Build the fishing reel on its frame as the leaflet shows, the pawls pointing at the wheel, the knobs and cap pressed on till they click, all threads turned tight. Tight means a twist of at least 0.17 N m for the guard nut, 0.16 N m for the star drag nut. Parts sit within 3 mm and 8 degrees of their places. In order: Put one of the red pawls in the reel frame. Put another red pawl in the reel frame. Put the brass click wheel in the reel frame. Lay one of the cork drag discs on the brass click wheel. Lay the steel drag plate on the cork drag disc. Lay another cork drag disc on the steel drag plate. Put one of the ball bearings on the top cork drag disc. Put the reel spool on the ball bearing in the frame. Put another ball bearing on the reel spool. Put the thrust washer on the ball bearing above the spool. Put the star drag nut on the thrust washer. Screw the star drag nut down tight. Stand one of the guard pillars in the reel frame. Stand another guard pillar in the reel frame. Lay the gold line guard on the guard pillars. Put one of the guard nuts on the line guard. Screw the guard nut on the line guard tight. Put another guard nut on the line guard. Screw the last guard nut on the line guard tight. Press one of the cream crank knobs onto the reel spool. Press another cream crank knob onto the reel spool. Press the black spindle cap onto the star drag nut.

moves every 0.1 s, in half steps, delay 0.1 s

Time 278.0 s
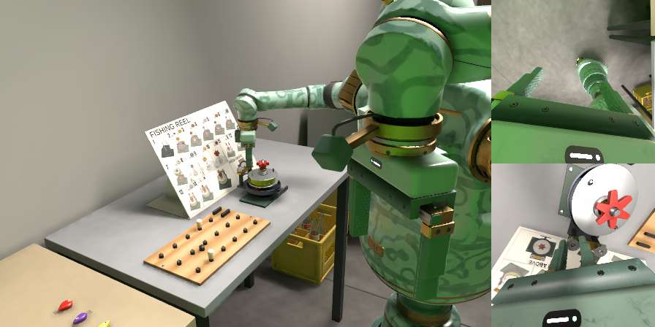C522 R496641594500600501493501400023e569582590 L532567343501600500472500596110e604509340

R502502497500500500500
hold
hold
R502502497498454499510
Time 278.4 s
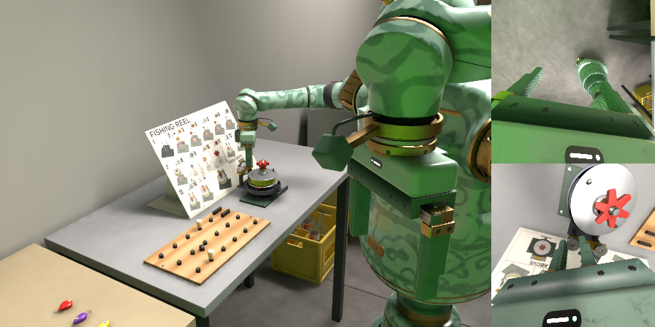C522 R496641594500600501493501400023e569582590 L532566343501600500472500596110e604509340

R501500498498408499506e500482504
R501500498498388499500
R500500500500386500500e495482504
R500498500500386500500
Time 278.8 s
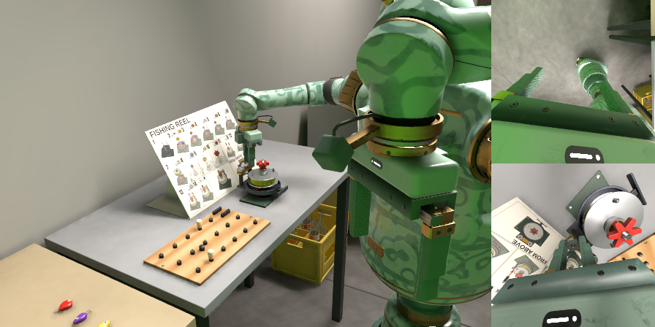C522 R496641594500600500551500414023e569579591 L532567343501600500472500596110e604509340

R500498500500388500500
R500500500501394498500e493482503
R500500500501398498500
R501498503500398500500
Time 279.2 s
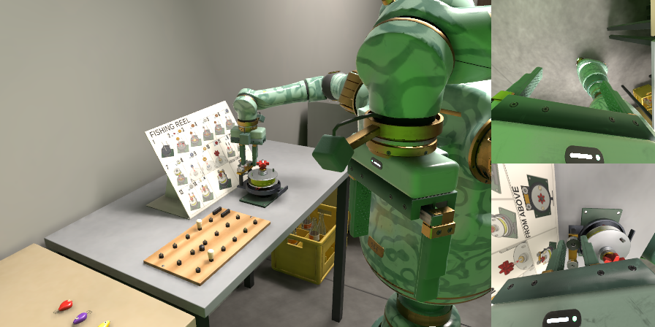C522 R496641594500600500597500477029e568574592 L532567343501600500472500596110e604509340

R501498503500398500500e499486502
R500498500500400500500
R500500500500400500500
R500500500502400501500e497492501
